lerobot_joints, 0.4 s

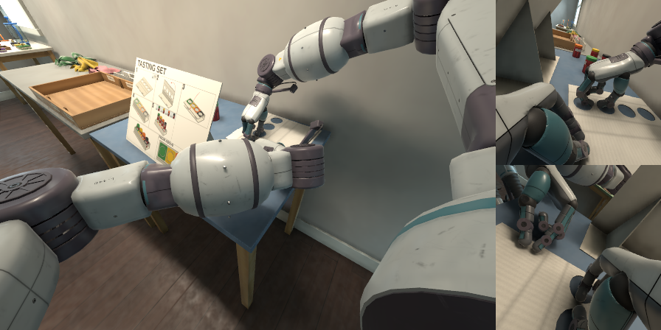R joints -15 123 25 83 -24 68 72, 701 -468 1, 3 0 -100, -15 99 0, 1, tips 24 42 134, 29 70 136, 9 56 78. L joints 116 -11 -96 105 -158 95 -25, 560 -435 18, 30 -66 -69, -91 -41 0, 0, tips 26 -47 153, 26 -70 155, 8 -54 93. Torso joints 273. Base. Head -40 42. Camera 242 -51 409, 57 -48 -67, -64 -77 0
{"right_j1.pos": -14.8, "right_j2.pos": 122.5, "right_j3.pos": 24.9, "right_j4.pos": 83.4, "right_j5.pos": -23.8, "right_j6.pos": 68.4, "right_j7.pos": 71.9, "right_grip.pos": 1, "right_thumb_x.pos": 24.4, "right_thumb_y.pos": 42.2, "right_thumb_z.pos": 133.9, "right_index_x.pos": 28.8, "right_index_y.pos": 70.2, "right_index_z.pos": 135.8, "right_middle_x.pos": 8.6, "right_middle_y.pos": 56.3, "right_middle_z.pos": 78.4, "left_j1.pos": 116.0, "left_j2.pos": -11.1, "left_j3.pos": -96.5, "left_j4.pos": 105.4, "left_j5.pos": -157.6, "left_j6.pos": 95.4, "left_j7.pos": -24.5, "left_grip.pos": 0, "left_thumb_x.pos": 26.0, "left_thumb_y.pos": -46.8, "left_thumb_z.pos": 153.1, "left_index_x.pos": 25.6, "left_index_y.pos": -69.6, "left_index_z.pos": 155.2, "left_middle_x.pos": 8.3, "left_middle_y.pos": -54.4, "left_middle_z.pos": 93.0, "t1.pos": 273.0, "forward.pos": 0.0, "left.pos": 0.0, "turn_left.pos": 0.0, "pan.pos": -40.1, "tilt.pos": 42.1}

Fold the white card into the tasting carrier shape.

{"right_j1.pos": -9.9, "right_j2.pos": 115.8, "right_j3.pos": 25.8, "right_j4.pos": 89.0, "right_j5.pos": -27.9, "right_j6.pos": 63.6, "right_j7.pos": 65.7, "right_grip.pos": 0, "right_thumb_x.pos": 29.3, "right_thumb_y.pos": 62.3, "right_thumb_z.pos": 121.9, "right_index_x.pos": 30.5, "right_index_y.pos": 52.5, "right_index_z.pos": 124.5, "right_middle_x.pos": 8.7, "right_middle_y.pos": 56.4, "right_middle_z.pos": 78.4, "left_j1.pos": 115.3, "left_j2.pos": -11.6, "left_j3.pos": -97.5, "left_j4.pos": 104.0, "left_j5.pos": -157.5, "left_j6.pos": 94.8, "left_j7.pos": -24.7, "left_grip.pos": 0, "left_thumb_x.pos": 16.3, "left_thumb_y.pos": -44.6, "left_thumb_z.pos": 153.0, "left_index_x.pos": 23.5, "left_index_y.pos": -70.6, "left_index_z.pos": 155.2, "left_middle_x.pos": 8.3, "left_middle_y.pos": -54.4, "left_middle_z.pos": 93.1, "t1.pos": 272.4, "forward.pos": 0.0, "left.pos": 0.1, "turn_left.pos": 0.0, "pan.pos": -40.0, "tilt.pos": 42.1}
